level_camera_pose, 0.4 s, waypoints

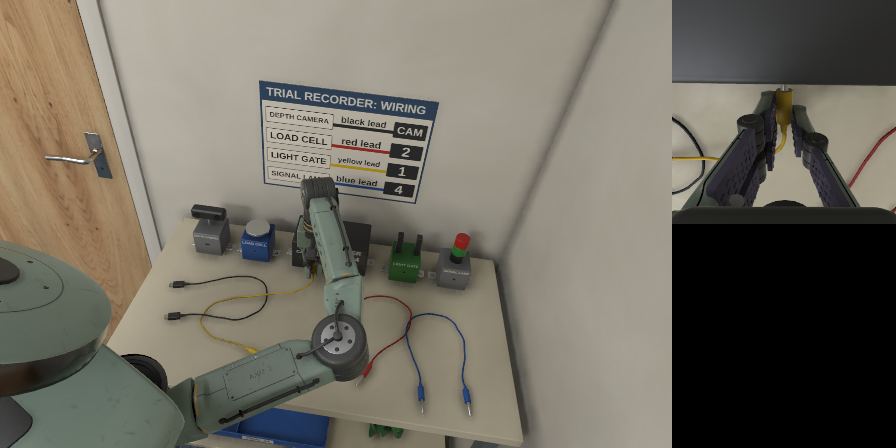R 2 881 817, 0 100 0, 99 0 -12, 12. Base. Camera 933, 4 66 75, 100 -7 0
R501720454500600500599500488012 B500500500

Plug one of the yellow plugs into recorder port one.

R501720457500600500599500487000
